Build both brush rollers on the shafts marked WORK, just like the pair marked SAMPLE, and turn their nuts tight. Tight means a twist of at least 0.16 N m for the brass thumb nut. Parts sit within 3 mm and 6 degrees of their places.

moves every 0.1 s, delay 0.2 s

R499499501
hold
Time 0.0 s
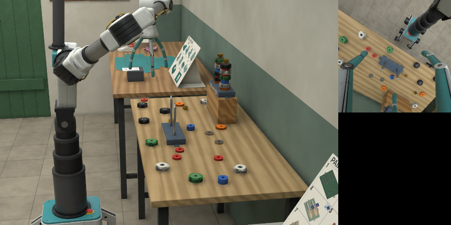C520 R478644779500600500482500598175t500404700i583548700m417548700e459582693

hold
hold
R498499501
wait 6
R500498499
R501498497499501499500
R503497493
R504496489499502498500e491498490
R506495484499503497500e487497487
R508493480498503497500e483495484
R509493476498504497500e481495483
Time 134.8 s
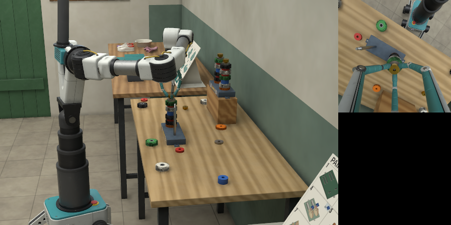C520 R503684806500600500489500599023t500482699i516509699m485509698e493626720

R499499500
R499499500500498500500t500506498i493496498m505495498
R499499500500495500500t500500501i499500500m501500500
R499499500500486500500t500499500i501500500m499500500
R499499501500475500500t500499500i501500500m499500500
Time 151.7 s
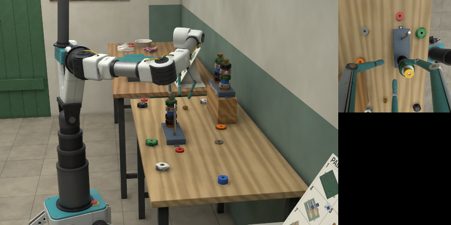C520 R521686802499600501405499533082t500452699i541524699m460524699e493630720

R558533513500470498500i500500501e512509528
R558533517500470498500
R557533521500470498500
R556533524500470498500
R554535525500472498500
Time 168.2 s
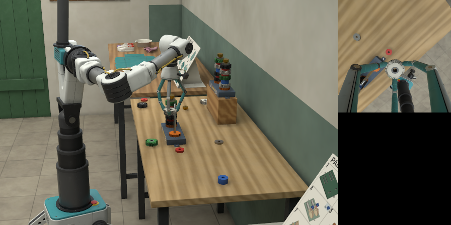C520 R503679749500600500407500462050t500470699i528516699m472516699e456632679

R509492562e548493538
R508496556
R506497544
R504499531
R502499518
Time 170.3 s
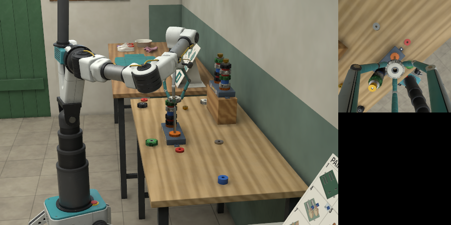C520 R507679776500600500407500462050t500470699i528517699m473517699e478630697

R499525501
R499533500
R498542500
R498550500
R498555501
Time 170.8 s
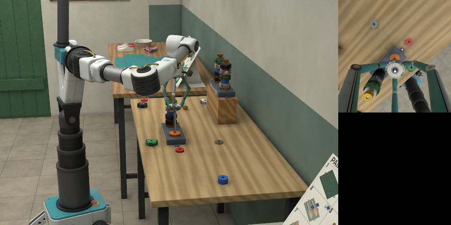C520 R507693776500600500407500462050t500470699i528517699m473517699e476633695

R498552501
R498547501
R499538500
R499531500
R499522500
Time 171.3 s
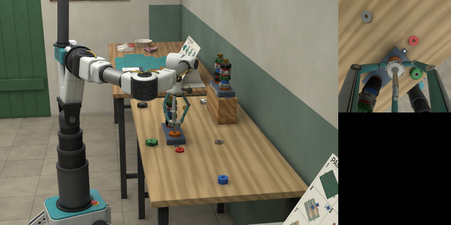C520 R507711777500600500407500462050t500470699i528517699m473517699e475638694

R498514501
R498507501
hold
hold
Rt500517496i473487492
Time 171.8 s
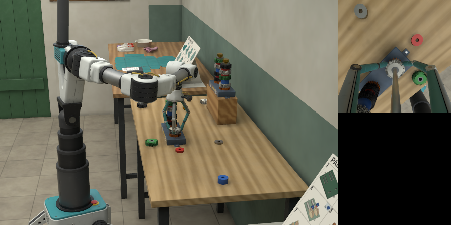C520 R507717777500600500407500462050t500470699i528517699m473517699e475640694

hold
hold
R499498500t500509499i487493497m513493497
R499497501t500500499i500499500m501500500
Rt500499500i501500500m499501500
R499495501t500499500i501501500m499501500
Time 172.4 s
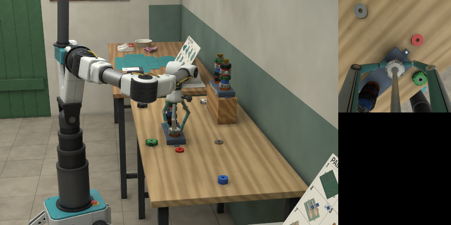C520 R507717777500600500407500462052t500469699i528517700m472517699e475640694

R499490501t500498500i501501500m499501500
R499482500t500498500i502501500m498501500
R499467500t500493500i506503500m495503500e498489497
R498452500
R498437501t500495501
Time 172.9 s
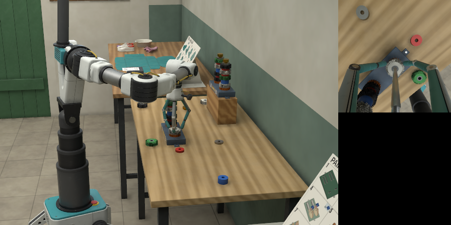C520 R507713777500600500407500462061t500464699i532519700m468519699e475639694

R498429501i501500500
R499429499m499500500
R500435496
R504446487
R509458477
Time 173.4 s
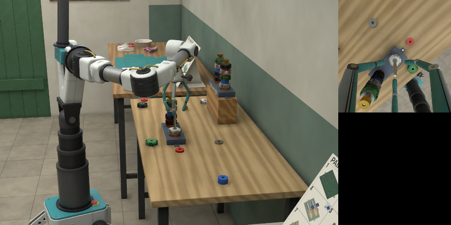C520 R507687776500600500407500462069t500459700i535521700m465521699e476633695

R515473463
R521486452
R525498442
R528507436
R529514433
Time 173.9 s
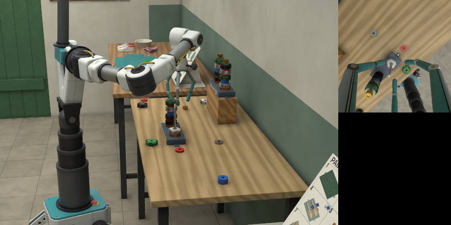C520 R515677760500600500407500462069t500459700i535521700m465521699e470631690

R529519433
R528523433
R528525434
R528527434
R528527435
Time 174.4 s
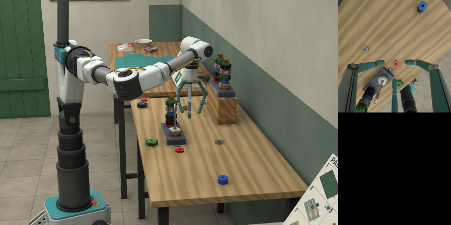C520 R526685736499600501407499462069t500459700i535521700m465521699e459633681

R528528435
R528528435
R527528435
R528528435
R528528435
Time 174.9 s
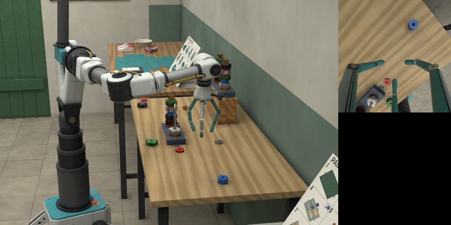C520 R537696710499600501407499462069t500459700i535521700m465521699e454633678

R528528435
R527530437
R526531440
R522531448e522505514
R517529458e521507516
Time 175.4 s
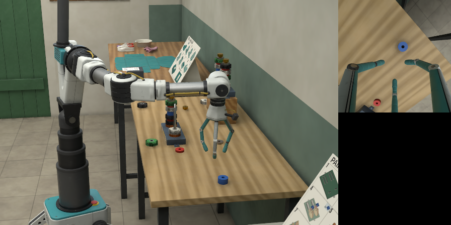C520 R549708685499600501408499462069t500459700i535521700m465521699e459635681

R511523471e516504512
R506517483e512505510
R502510492
hold
hold
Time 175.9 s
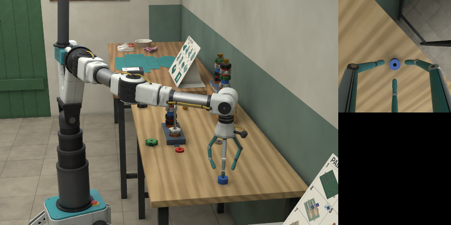C520 R554718673499600500407500462069t500459700i535521700m465521699e464637685

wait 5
R498497502
hold
hold
hold
hold
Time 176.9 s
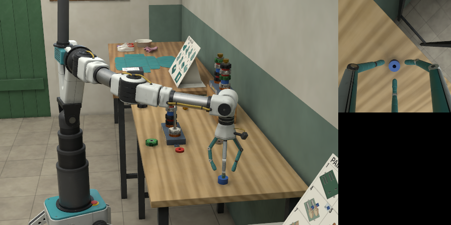C520 R554718673500600500407500462069t500459700i535521700m465521699e464637685

R498504502t500505500i496497500m504497500
R498510503
R497518504t500505500i496497500m504497500
R497521504t500505500i495498500m504498500
R498519503t500504499i495498499m505498499
R498514502t500511497i487493497m513493497
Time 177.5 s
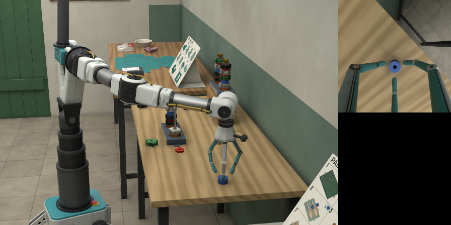C520 R554723674500600500407500462056t500466700i530517700m470517699e464638685

Rt500502500i498499500m502499500
R498503501t500497501i503502501m497502501
hold
hold
Ri501500500
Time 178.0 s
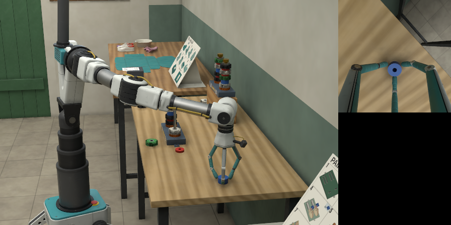C520 R554727674500600500407500462050t500468699i527516699m473516699e465639685

hold
Rt500502500i498499500m502499500
Rt500508500i493496500m506496500
R498499501t500501500i498499500m502499500
Rt500508498i490494498m510494498
Rt500504500i497498500m503498500
Ri497498501m503498501
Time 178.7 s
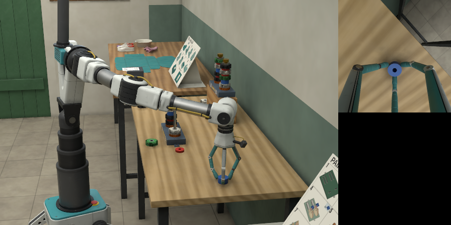C520 R554727674500600500407500462039t500473699i522513699m478513699e465639685

R498497501t500504499i493496498m506496498
R498492501t500511496i483490494m516491494
R498485502t500518494i476486490m523487491
R495474507i477487491
R491467515t500516495
R485462529
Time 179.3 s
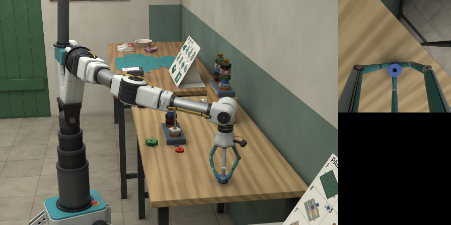C520 R554724674500600500407500462033t500477698i520511699m480512699e464638685

R480459541t500513496i481491493m519488493
R476459552t500509498i484493495m515490495
R473461557
R471463561t500511497i483492494m517490494
R470465562t500513496i481491493m520489493
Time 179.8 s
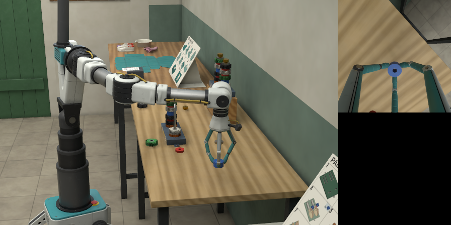C520 R548711687501600500407500462034t500476698i520511699m480512699e457635680

R469466563t500515496i478489492m522488492
R469466564t500516495i477488491m523487491
R469466564
R470466563
R470467563
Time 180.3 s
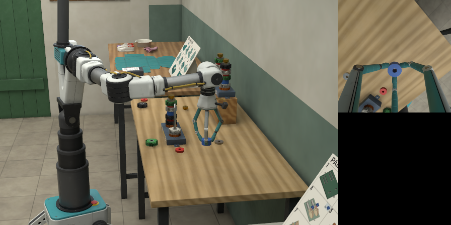C520 R537698712501600499407500462033t500477698i519511699m480512699e454634678

R470468563
R469469564
R469470565
R468472566e524495515
R468475567t500515496i477490492
